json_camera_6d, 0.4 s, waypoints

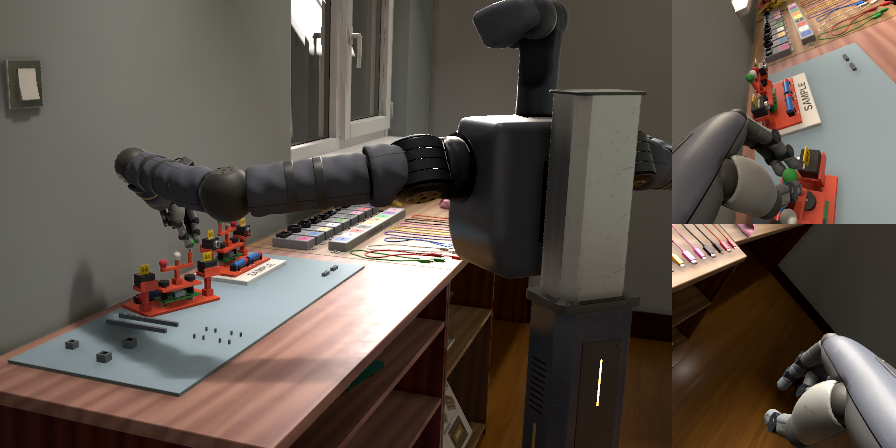R 617 -105 2160, 7 98 20, 23 -21 95, 13, tips 15 27 124, 15 66 126, 7 44 74, -10 40 66, -22 39 60. L -315 33 1742, 27 93 24, -19 29 -94, 10, tips 15 -33 124, 24 -57 126, 6 -58 125, -10 -43 56, -22 -42 51. Base. Camera 551, 2 -98 -21
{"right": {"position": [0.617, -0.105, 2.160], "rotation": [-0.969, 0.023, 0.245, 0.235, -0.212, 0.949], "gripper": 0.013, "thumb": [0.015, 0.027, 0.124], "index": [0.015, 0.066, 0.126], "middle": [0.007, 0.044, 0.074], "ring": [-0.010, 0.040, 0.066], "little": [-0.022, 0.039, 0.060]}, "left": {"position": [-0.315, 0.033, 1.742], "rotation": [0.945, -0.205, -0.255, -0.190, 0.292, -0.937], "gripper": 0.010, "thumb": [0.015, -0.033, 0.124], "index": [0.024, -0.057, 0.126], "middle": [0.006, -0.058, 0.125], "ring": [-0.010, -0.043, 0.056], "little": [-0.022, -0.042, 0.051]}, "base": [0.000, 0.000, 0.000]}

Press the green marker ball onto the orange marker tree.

{"right": {"position": [0.617, -0.105, 2.161], "rotation": [-0.969, 0.023, 0.245, 0.235, -0.212, 0.949], "gripper": 0.012, "thumb": [0.015, 0.027, 0.124], "index": [0.015, 0.066, 0.126], "middle": [0.006, 0.044, 0.074], "ring": [-0.010, 0.040, 0.066], "little": [-0.021, 0.039, 0.060]}, "left": {"position": [-0.317, 0.036, 1.742], "rotation": [0.931, -0.268, -0.247, -0.185, 0.236, -0.954], "gripper": 0.000, "thumb": [0.015, -0.039, 0.123], "index": [0.023, -0.053, 0.124], "middle": [0.006, -0.055, 0.124], "ring": [-0.010, -0.043, 0.056], "little": [-0.022, -0.042, 0.051]}, "base": [0.000, 0.000, 0.000]}
